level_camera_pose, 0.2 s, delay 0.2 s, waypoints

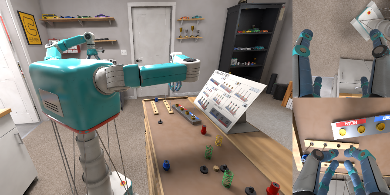R 190 305 896, 0 100 -1, -57 0 -82, 20, tips 0 -17 123, 16 0 123, 0 17 123, -17 0 124. L -444 148 1149, -1 100 -1, 83 0 -55, 126, tips 0 73 123, 73 0 123, 0 -73 123, -73 0 123. Base. Camera 1327, -1 37 93, 100 4 0
R548576474500600499443500418020t500500500i500500500m500500500r500500500 L389537537499600499583500445126t500500500i500500500m500500500r500500500 B500500500

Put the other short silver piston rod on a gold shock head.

R537576497501600500437500422020 L389537537500600500583500445126 B499500500
